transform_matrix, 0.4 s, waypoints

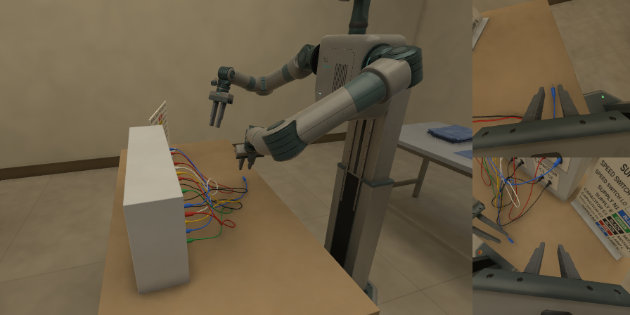R 493 -421 244, 30 18 -94, 50 -87 -1, 34. L 398 -221 81, -6 -58 -81, -99 10 0, 34. Base. Camera 826 901 646, -30 -87 -40, -95 32 1
right matrix: 0.814 0.498 0.298 0.493 0.465 -0.867 0.179 -0.421 0.348 -0.007 -0.937 0.244; gripper: 0.034
left matrix: -0.082 -0.995 -0.059 0.398 -0.808 0.101 -0.580 -0.221 0.583 0.000 -0.813 0.081; gripper: 0.034
base: 0.000 0.000 0.000

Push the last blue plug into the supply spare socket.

right matrix: 0.814 0.498 0.299 0.493 0.465 -0.867 0.179 -0.420 0.348 -0.007 -0.937 0.244
left matrix: -0.094 -0.993 -0.069 0.395 -0.807 0.117 -0.579 -0.229 0.584 0.001 -0.812 0.072
